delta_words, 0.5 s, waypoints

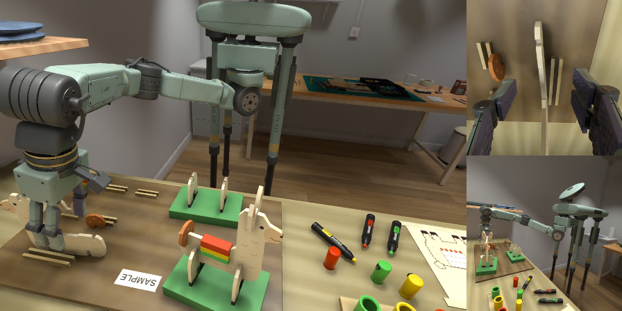R -290 345 310, -20 98 4, -14 1 -99, 62. Base. Camera 1251, 3 51 86, 100 -5 0

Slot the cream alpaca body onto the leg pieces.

R left 5 down 3 away 1 ccw 1 tipleft 1 B500500500
